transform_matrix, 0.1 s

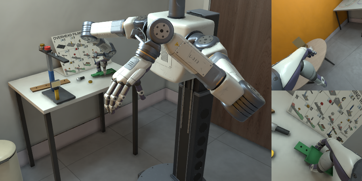R 61 -775 27, 0 0 -100, 4 -100 0, 60, tips 15 9 124, 24 84 125, 6 84 125, -10 40 61, -21 39 55. L 520 346 433, 0 0 -100, -100 0 0, 96, tips 15 12 123, 21 -106 124, 4 -106 125, -13 -107 122, -28 -104 102. Base. Camera 896 992 841, -48 -76 -45, -84 54 0
right matrix: 0.999 0.044 -0.002 0.061 0.044 -0.999 -0.001 -0.775 -0.002 0.001 -1.000 0.027; gripper: 0.060; thumb: 0.015 0.009 0.124; index: 0.024 0.084 0.125; middle: 0.006 0.084 0.125; ring: -0.010 0.040 0.061; little: -0.021 0.039 0.055
left matrix: 0.001 -1.000 0.000 0.520 -1.000 -0.001 0.001 0.346 -0.001 0.000 -1.000 0.433; gripper: 0.096; thumb: 0.015 0.012 0.123; index: 0.021 -0.106 0.124; middle: 0.004 -0.106 0.125; ring: -0.013 -0.107 0.122; little: -0.028 -0.104 0.102
base: 0.000 0.000 0.000

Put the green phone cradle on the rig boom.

right matrix: 0.999 0.044 -0.002 0.062 0.044 -0.999 -0.001 -0.775 -0.002 0.001 -1.000 0.046; gripper: 0.046; thumb: 0.016 0.034 0.121; index: 0.023 0.070 0.124; middle: 0.006 0.071 0.123; ring: -0.010 0.041 0.058; little: -0.021 0.039 0.053
left matrix: 0.001 -1.000 0.000 0.520 -1.000 -0.001 0.000 0.347 0.000 0.000 -1.000 0.433
